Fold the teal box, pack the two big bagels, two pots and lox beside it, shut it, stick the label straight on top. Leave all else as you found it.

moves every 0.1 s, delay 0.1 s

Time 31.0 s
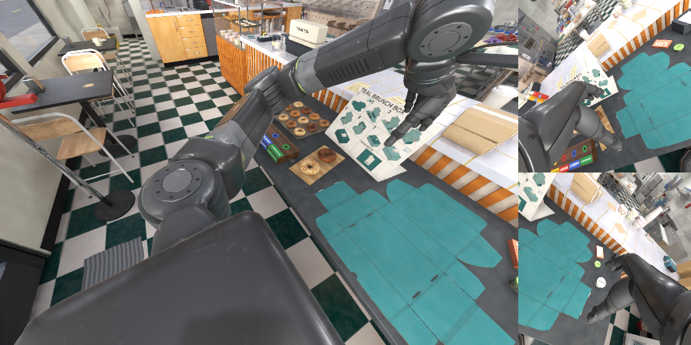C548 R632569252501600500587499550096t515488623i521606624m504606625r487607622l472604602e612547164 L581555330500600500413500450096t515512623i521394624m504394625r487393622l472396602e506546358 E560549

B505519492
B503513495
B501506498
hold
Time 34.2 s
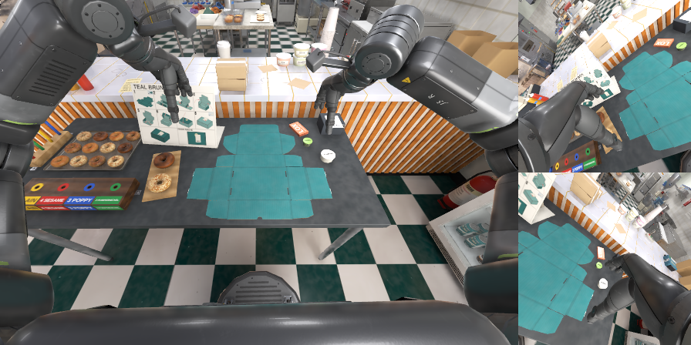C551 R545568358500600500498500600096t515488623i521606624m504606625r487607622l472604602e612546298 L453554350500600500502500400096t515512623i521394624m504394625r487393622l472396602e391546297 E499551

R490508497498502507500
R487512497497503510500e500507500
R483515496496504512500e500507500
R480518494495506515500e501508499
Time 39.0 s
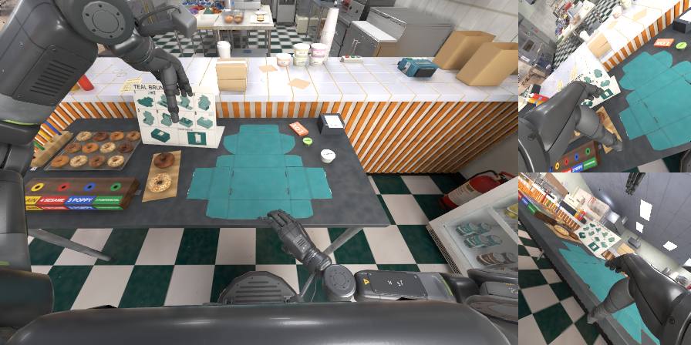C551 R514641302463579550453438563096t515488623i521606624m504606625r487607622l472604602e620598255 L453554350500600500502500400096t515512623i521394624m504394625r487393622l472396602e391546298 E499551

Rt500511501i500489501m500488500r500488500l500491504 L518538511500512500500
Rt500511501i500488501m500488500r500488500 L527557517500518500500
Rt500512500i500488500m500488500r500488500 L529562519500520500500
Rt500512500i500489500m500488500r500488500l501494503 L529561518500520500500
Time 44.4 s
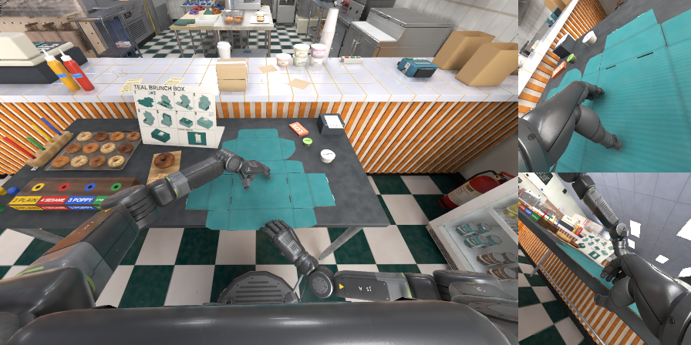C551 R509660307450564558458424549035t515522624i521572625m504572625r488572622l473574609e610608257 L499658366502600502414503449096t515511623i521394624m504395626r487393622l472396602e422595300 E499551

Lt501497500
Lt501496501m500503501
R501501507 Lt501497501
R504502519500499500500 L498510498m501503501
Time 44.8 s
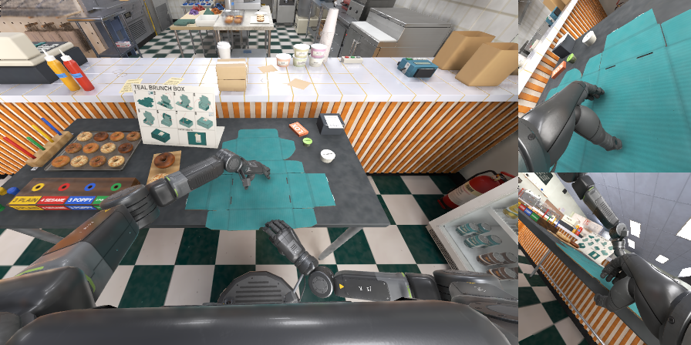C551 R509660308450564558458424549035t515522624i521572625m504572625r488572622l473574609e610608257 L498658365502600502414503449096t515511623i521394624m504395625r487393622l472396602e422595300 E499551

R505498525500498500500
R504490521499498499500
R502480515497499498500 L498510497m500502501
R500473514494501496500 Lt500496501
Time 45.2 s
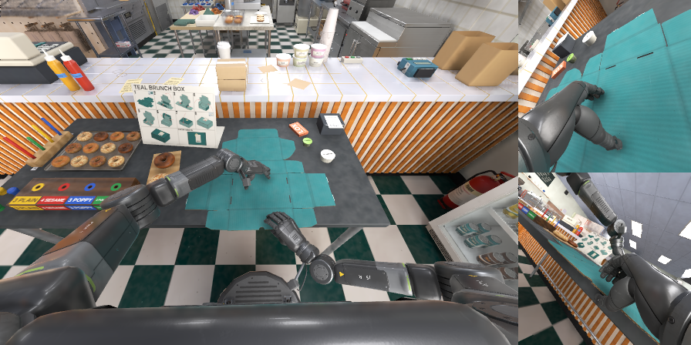C551 R511657315450566556456425549035t516521625i521572625m504572625r488572622l473574609e612605261 L499658366502600502414503449096t516511623i521394624m504395625r487393622l472396602e423595300 E499551

R499469518490502496500 Lm500501502
R498466524487502495500e509482518
R497468529484503496500t497506499e505476534 Lm501501502
R497474533481506495500t497508499e500473544 Lm501501501
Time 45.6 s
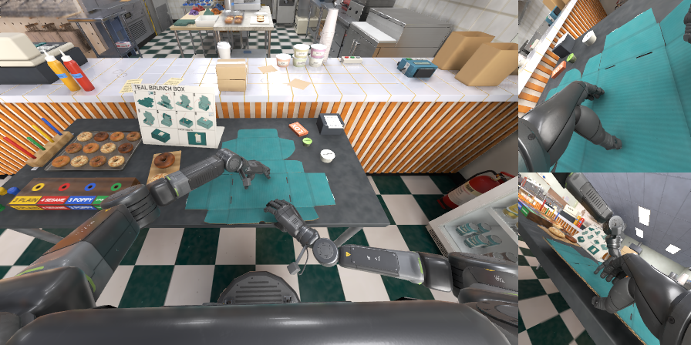C551 R511645323455577545454437563040t517516625i521572625m504572625r488572622l473574609e615598268 L498658366502600502414502449096t515510623i521394624m503394626r487393622l472396602e422595301 E499551

R498481535478508496500t496509499e495471547
R499487540475511497500t496509499e490470548
R501493544473513499500t497510499
R502501547475513501500t497510499 Lm501500501
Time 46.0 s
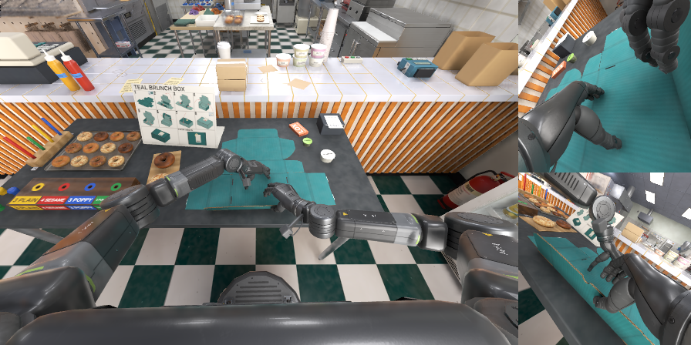C551 R510640336463590522462463585038t515519625i521572625m504572625r488572622l473574609e612587286 L498658366502600502414503449096t515510623i521394624m504394626r487393622l472396602e422595300 E499551

R503508546479511503500t498510499
R503516543486509504500 Lm502500501
R502520537492507503500
R502515524496505502500t499507498
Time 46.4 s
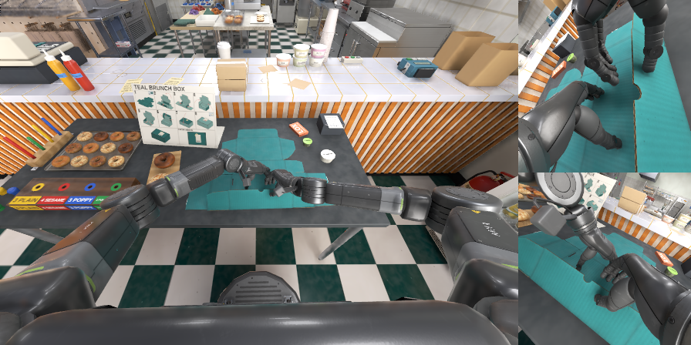C551 R511644349460591507474481595035t515522625i521572625m504572625r488572622l473574609e608583293 L499658366502600502414503449096t516510623i521394624m504394626r487393622l472396602e423595300 E499551

R501506510 Lm501500500
R497504492496503503500t498511498e500503499
R492504477492505506500t498512498e503506494
R488504467489506508500t500510498 L498504497m501500501
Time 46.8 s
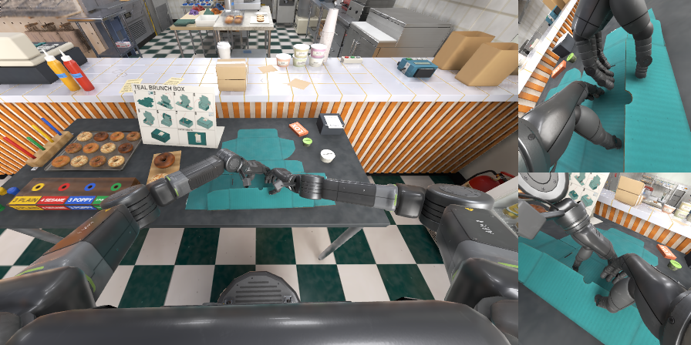C551 R509646348456590502480488597031t513526624i521572625m504572625r488572622l473574609e606584294 L498658366502600502414502449096t516510623i521394624m504394625r487393622l472396602e422595300 E499551

R487502463488507509500t500505499 L496494496
R488501463487507509500t500501500 L486475494498498501500t499499500m501500501
R489500465488506508500t500499501 L477457494499497500500t499502500
R492499476493503505500t501497501 L479463495499497500500t499504500m499500500e474483499
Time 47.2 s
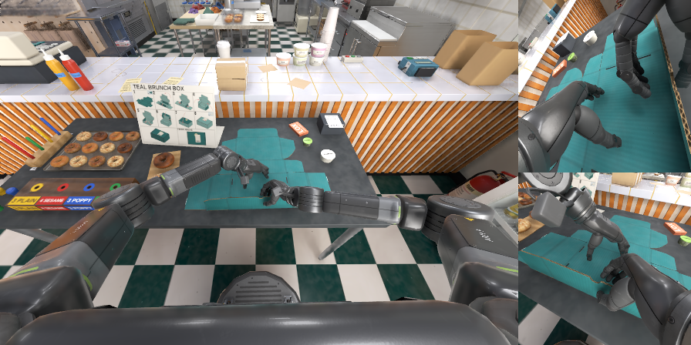C551 R504646333445583492489503599028t513529623i521572625m504572625r488572622l473574609e607589288 L493650363501600500415501447096t515508623i521394624m505394626r487393622l472396602e415591299 E499551

R495499488497501502500t501495501 Lt500504500e489490501
R499499498t501494501
hold
hold
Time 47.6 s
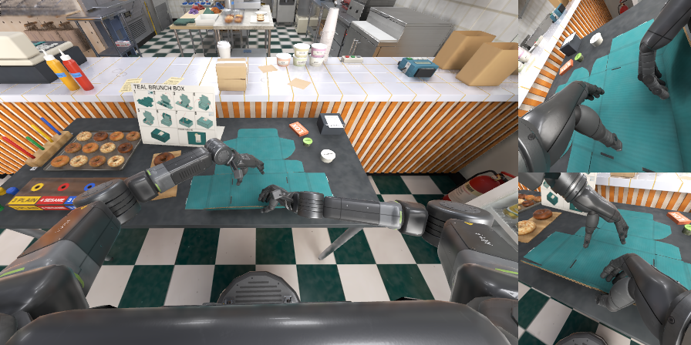C551 R503646330443582490490505599034t515523624i521572625m504572625r488572622l473574609e607590287 L491646363501600499416500446096t515512623i521394624m504394626r487393622l472396602e413589299 E499551

hold
L499498498
R500499498 L499498498
L499498498
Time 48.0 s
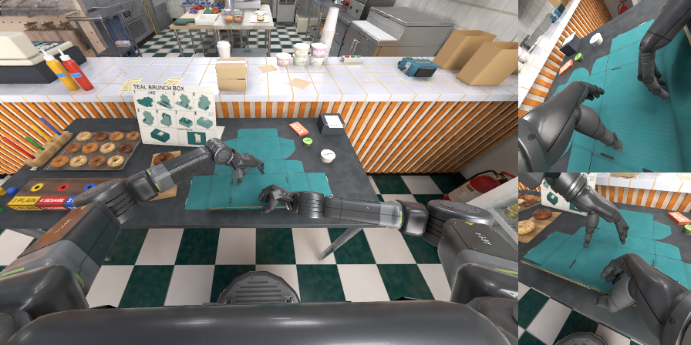C551 R503646330443582490490505599034t515522624i521572625m504572625r488572622l473574609e607590287 L491645362501600499416500446096t515512623i521394624m504394626r487393622l472396602e413589299 E499551

hold
hold
hold
Rt500505500i500495500m500495500r500495500l500495500 L478489488499491498500t500493501i500505501m500506499r500506500l500504502
L456480476497481496500t500487501i500511501m500511499r500511500l500508504
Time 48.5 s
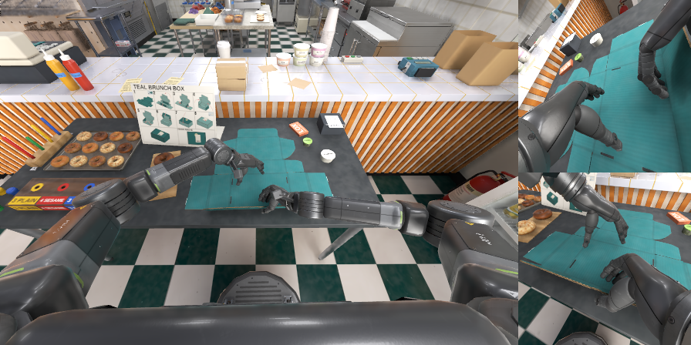C551 R503646330443582490490505599033t515523624i521571625m504571625r488571622l473573609e607590287 L489644361501600499418501443096t515511623i521396625m504395626r488395622l472397603e409589297 E499551

Rt500505500i500495500m500495500r500495500l500495500 L441476469496475495500t500485501i500512501m500511500r500512500l500508504
R498498500t500499500i500495500m500495500r500495500l500495500 L441479466496473495500i500510500m500511500r500511500
Ri500495500m500495500r500495500l500495500 L441480467496472495500i500504500m500505501r500505500l501506503
R500499501i500495500m500495500r500495500l500495500 L444482467495473495500t500501499i500499500m500499500r500504500
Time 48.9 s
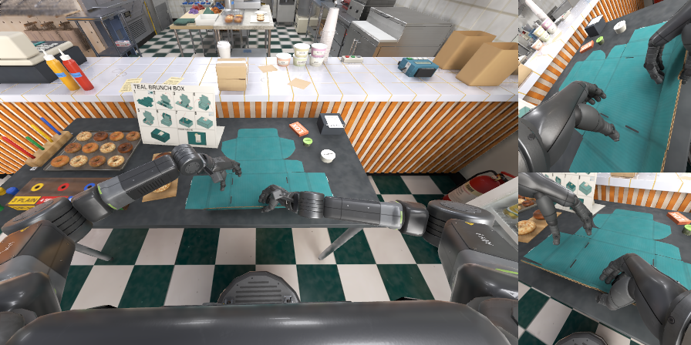C551 R504646331443582490490505599024t514525625i521564625m504564626r488564622l472566609e608590288 L466635349510599496444502417071t516495626i521409626m504409625r488409622l472405607e387586281 E499551

Ri500495500m500494500r500495500l500495500 L446487466495473494500t499500500i500506500m500503500
Ri500495500m500495500r500495500l500495500 L449495464496473494500t499502500i500502500m500502500
Ri500495500m500494500r500495500l500495500 L453509460497473494500t500495500i500502500m500501500
Ri500494500m500494500r500494500l500495500 L459521456498472494500t501478498i500508500m500504499
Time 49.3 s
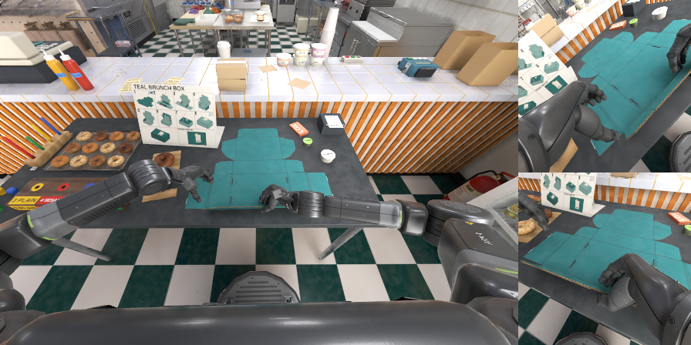C551 R504646331443582490490505599018t515524625i521558626m504557626r488558622l472560609e608590288 L446633334519598497478501402070t515496626i521411626m504410626r488410622l473409608e372578259 E499551

Ri500494500m500494500r500494500l500494500 L473528451497470495500t502462494i500518500m500509499
Ri500494500m500495500r500494500l500494500 L490527451496468495500t500507499i500498500m500501500e494500471
Rt501514497i500495497m500497498 L514522456495466497500t499514500i500496499m500503500r500505500l500504501e508526490
R501500501t503529491i499488494m500494496 L533518464494464498500t499524501i500488499m500495500r500499500l499500500
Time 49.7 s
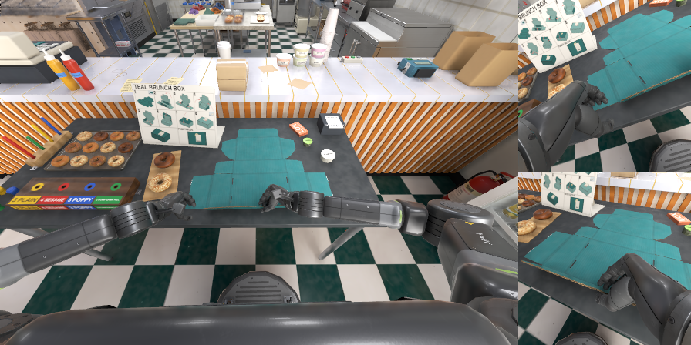C551 R504646331443582490490505599009t515526624i521550625m504551625r487552622l472553609e608590288 L441644316526597502522497402056t515486625i521416626m504414625r488411622l473410609e370578247 E499551

R501504502t505540483i498482490m501491494r501494497l501496500 L551510482493465498500m500497500r500499500l500499500
R501508503t505536483i498483491m501488493r501491496 L559506497491468498500i500496500
R501511503m501487494 L545501503493480499500
R501512504t504534483 L521500503496492500500t500501500
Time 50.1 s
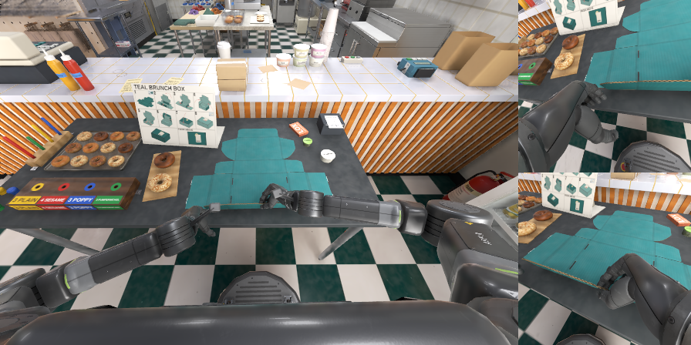C551 R503646332443581491489504599000t516534623i521546623m505549624r487550621l473550610e607590289 L459647311527596504559487420069t515495624i521411625m504411625r488411622l473409608e389606256 E499551

Rt504536481i498485492m500491495r501495498
Rr501495498
hold
hold
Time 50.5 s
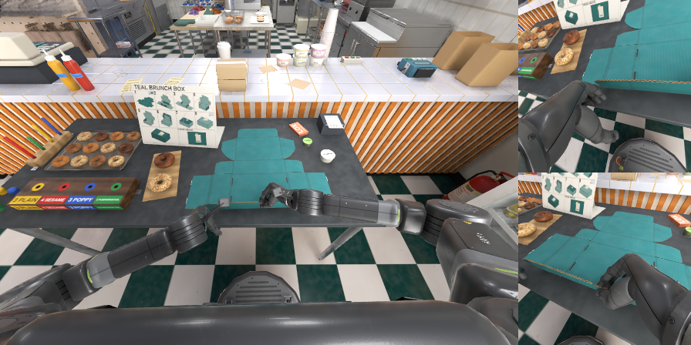C551 R503646333443581491489504599000t516534623i521546623m505548623r487549621l473549609e607590289 L460647312527596504560486421070t515496624i521411625m504411625r488411622l473409609e391607257 E499551

hold
hold
L500500503
L500501504
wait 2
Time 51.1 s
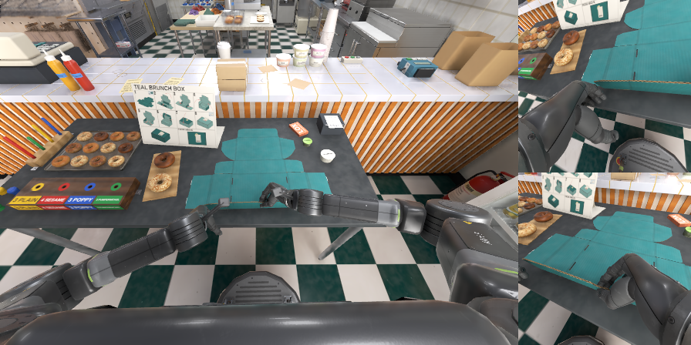C551 R503646333442581491489504599000t516534623i521546623m505548623r487549621l473549609e607590289 L460647312527596504560486421070t515496624i521411625m504411625r488411622l473409609e391607257 E499551

L500500502
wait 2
R501512503e497501502 L501503516503503501500e500497507
R501512505e496500504 L501505531506506502500
R501513505 L500504539507510502500
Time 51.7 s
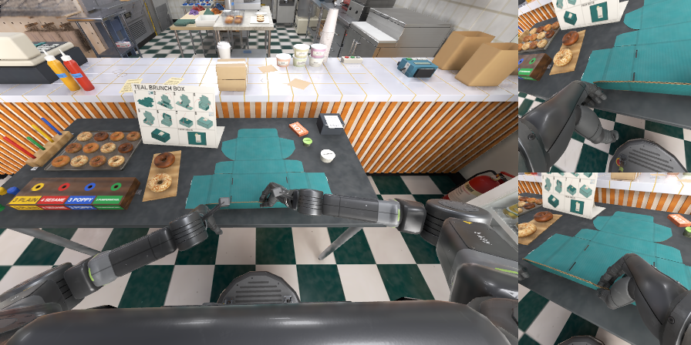C551 R503646334442581491489504599000t516534623i521546623m505548623r487549621l473549609e606589290 L460648316526596506558489419070t515496624i521411625m504411625r488411622l473409609e391607260 E499551

L501502537507515501500
L507500533508517498500
R501513498 L514500529508517495500
L523500522507513492500
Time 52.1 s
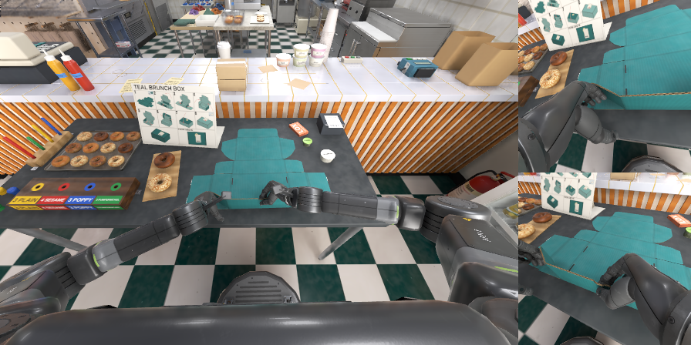C551 R503646335442581491489504599000t517535622i521547623m505548623r487548621l473549609e606589290 L462649330528595510540498409069t515496624i520412625m504411625r488411622l473409609e390604263 E499551

L530500514506510489500e506504505
L534501503505505488500i501498500e510510500
L534502493504502489500
L532503481502500492500
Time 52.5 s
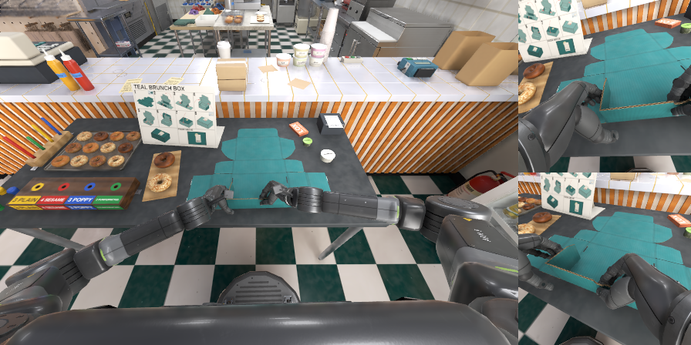C551 R503646335442581491489504599000t517535622i521547623m505548623r487548621l473549609e607589290 L475649334543589514529501404070t515496624i521410625m504411625r488410622l473409609e394607263 E499551

L527503476501500495500
L516502482
L505497495
L493480508499497500500i500501500
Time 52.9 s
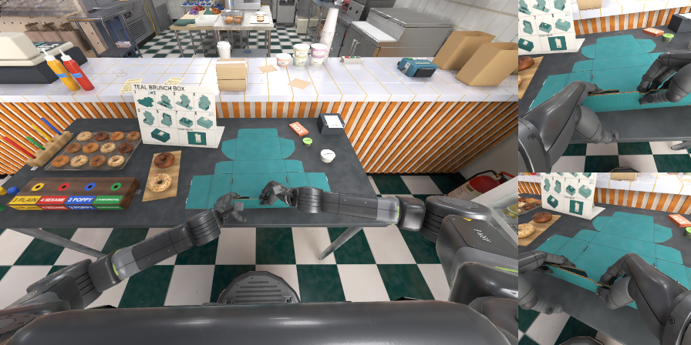C551 R503646335442581491489504599000t517535622i521547623m505548623r487548621l473549609e606589290 L483649327548587515530501404071t515496624i521410625m504410625r487409622l472407608e397611260 E499551

L484461518499493500500e494488515
L474453525499485500500e495487519
L468458529497479499500
L465467535490475495500
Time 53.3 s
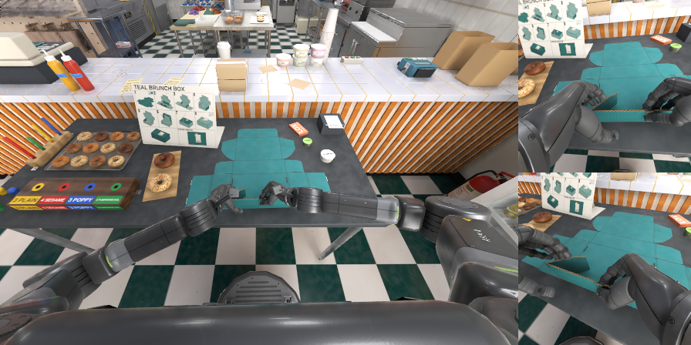C551 R503646335442581491489504599000t517535622i521547623m505548623r487548621l473549609e606589290 L476635334546586521543499409070t515496624i521410625m504411625r488410622l473409609e396608266 E499551

L464476542482475491500
L461482550476475487500
R501510499 L461486553474475485500
R501497497 L462490555474475485500
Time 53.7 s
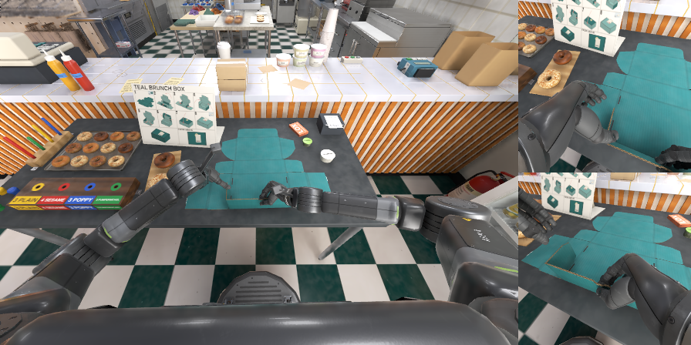C551 R503646335442581491489504599000t517535622i521547623m505548623r487548621l473549609e606589290 L462626350551585515568471433070t515496624i521411625m504411625r488410622l473409609e400604278 E499551

R501482496 L467496555476476486500e521480541
R500469497 L476504554479478489500
R500462497 L484510552482479492500
R501467496 L491514544486483495500
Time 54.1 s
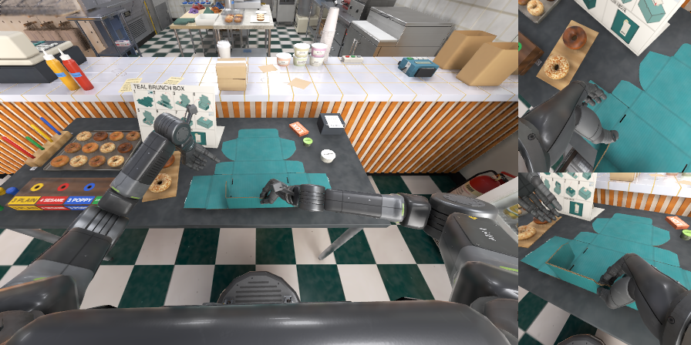C551 R503640333443582490490505599000t516536622i521548624m505549624r487548621l473549609e608586290 L451624369562578507575443467070t515496624i521411625m504411625r488410622l473409609e407598289 E499551

R501473496t504533483i498482490m500491495r501495498e504485505 L493513535489486497500
R500478496e503487505 L494512530491488498500
R499479497e502488505 L494511529492489498500
R500484498 L495509521494492499500
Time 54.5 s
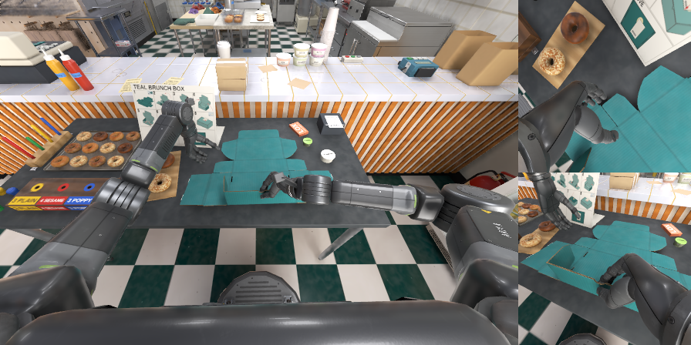C551 R503629332443582490490505599000t517536622i521548624m507548624r487548621l473549609e610581292 L448629385566575507575434494070t515496624i521411625m504411625r488410622l473409609e420588302 E499551

L497504509
hold
L499500498
hold
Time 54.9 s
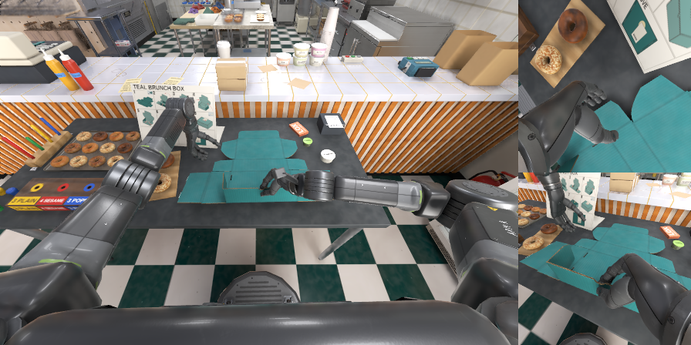C551 R503625332443582490490505599000t517536622i521548624m508548624r487547621l473549609e610579292 L447632390566574507574433502070t515496624i521411625m504411625r488410622l473409609e426582308 E499551

L500505498
L503526496
L506545494
L509546495
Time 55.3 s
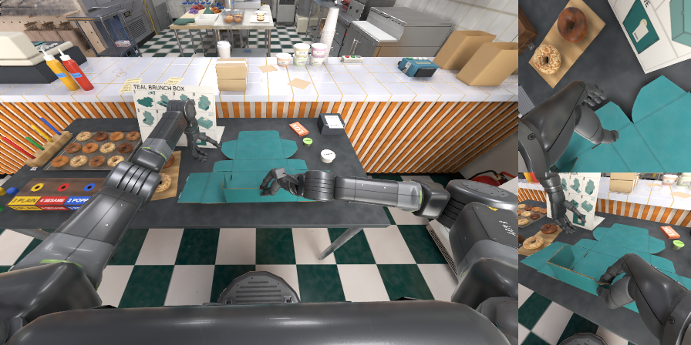C551 R504625332443582490490505599000t517536622i521548624m508548624r487547621l473549609e610579292 L448639390566575507575434502070t515496624i521411625m504411625r488410622l473409609e428585307 E499551

Rt504533483i498481490m497490495r502495498 L512532497
L519515499
R499502499 L523504499
R500515498 L517498500
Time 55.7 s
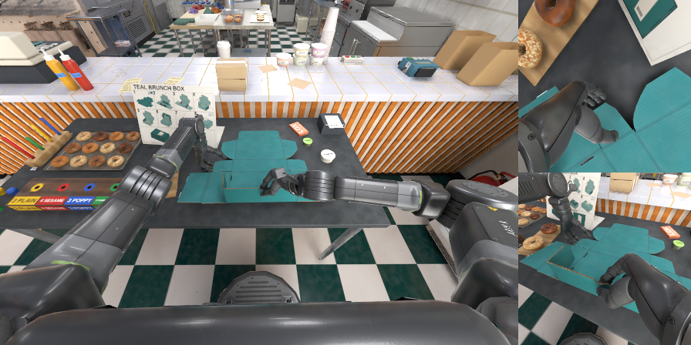C551 R504625332443582490490505599000t517536623i521548624m508548624r488547621l473549609e610579292 L454650389566574507575433502070t515496624i521411625m504411625r488410622l473409609e434586307 E499551

R500529497 L508496499
R500536496 L502495499
R499537496 L502495499
R499537496t504534482m498490493r500497498e494518493 L502495499
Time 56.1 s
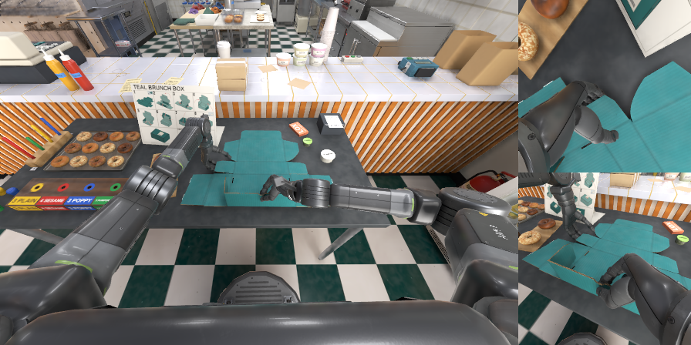C551 R503637331443582490490505599000t517536623i520548624m508547624r488546621l473549609e608586289 L457649389566575507575434502070t515496624i521410625m504411625r488410622l473409608e435586307 E499551

R500534496e494516494 L504491499l499500500
R500521497m499491494e496509497 L512481497501499500500
R501509498t505534482m501494496 L521472496502498500500
Rt503534482i499483490m502494497r501497499 L530472497503497501500
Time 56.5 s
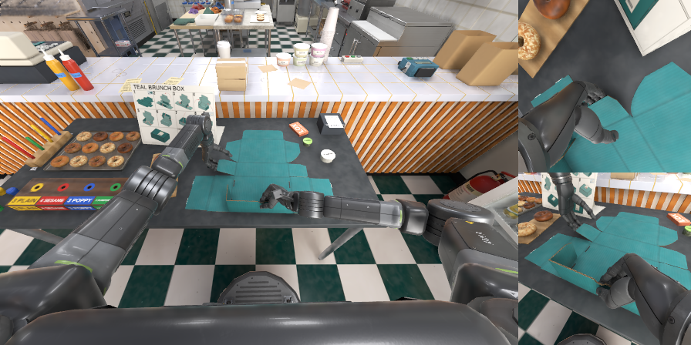C551 R503646331442581491490504599000t517536623i520547624m503546623r488546620l473549609e607589288 L461644389566575509575434502070t515496624i521410625m504411625r488410622l473409609e434588307 E499551

L537478499504496503500
R500508497 L543488500505496507500
L546498500505496510500e528498503
L546510500505496512500e535494504
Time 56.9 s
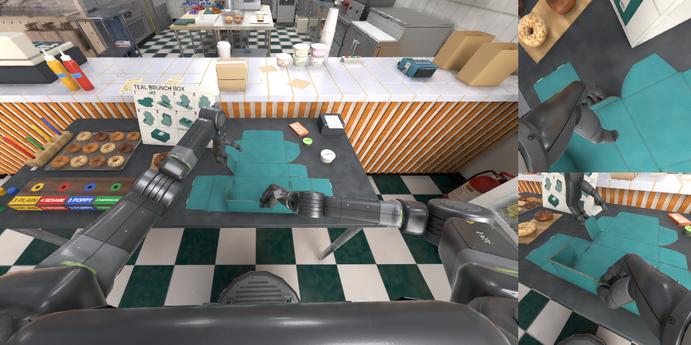C551 R503646331443581491490504599000t517536622i520548624m503547623r488546621l473549609e607590288 L476637389560578516579439502070t515496624i521410625m504410625r488410622l472410609e442588308 E499551

L542520500505496513500e538490503
L537530499506497513500e542488504
L529532499505497512500e544484501
L515521500503498508500e531487499
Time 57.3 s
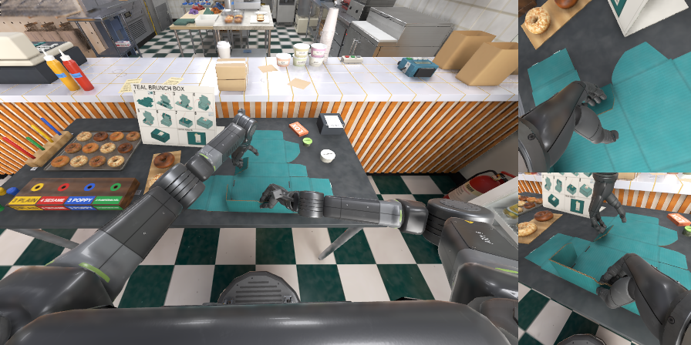C551 R503646331443581491489504599000t518536622i520548624m503547623r488546621l473549609e607589288 L491647389544586525589454503070t515496624i521411625m504411625r488410622l472410609e458583309 E499551

L502503500502499503500e507495501
L487482498
L478467495e451498508
L470459492499501499500e443493508
